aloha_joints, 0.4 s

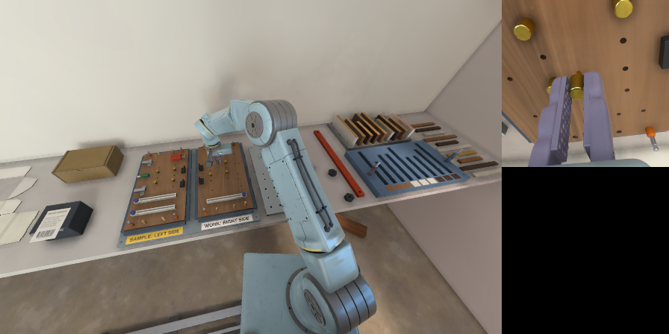R joints -25 50 21 79 -37 64 20, 553 361 65, 0 0 -100, -21 98 0, 11. Torso joints 487. Base. Head 2 49. Camera 17 187 655, 65 2 -76, 3 -100 0
[-0.429, 0.874, 0.360, 1.374, -0.640, 1.116, 0.353, 0.15, 0.487, 0.000, 0.000, 0.000, 0.026, 0.863]

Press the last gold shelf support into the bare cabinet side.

[-0.507, 0.999, 0.340, 1.154, -0.663, 1.213, 0.322, 0.00, 0.487, 0.000, 0.000, 0.000, 0.025, 0.862]
